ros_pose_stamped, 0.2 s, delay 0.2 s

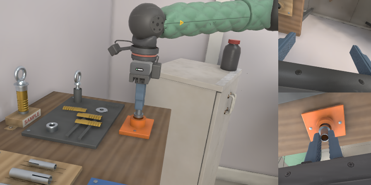R 616 -464 67, 0 -1 -100, -1 -100 1, 15. L 867 189 238, 0 0 -100, 0 100 0, 110. Base. Camera 544 117 302, 12 -94 -33, -98 -16 9
right_pose: {position: {x: 0.6162, y: -0.4636, z: 0.0665}, orientation: {x: 1.000, y: -0.004, z: 0.000, w: 0.004}}
right_gripper: {position: 0.0155}
left_pose: {position: {x: 0.8669, y: 0.1892, z: 0.2380}, orientation: {x: 0.000, y: -1.000, z: -0.001, w: 0.001}}
left_gripper: {position: 0.1100}
base: {forward: 0.0000, left: 0.0000, turn_left: 0.000}

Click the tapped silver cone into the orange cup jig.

right_pose: {position: {x: 0.6151, y: -0.4649, z: 0.0547}, orientation: {x: 1.000, y: -0.008, z: 0.000, w: 0.004}}
right_gripper: {position: 0.0002}
left_pose: {position: {x: 0.8670, y: 0.1893, z: 0.2379}, orientation: {x: 0.000, y: -1.000, z: -0.001, w: 0.001}}
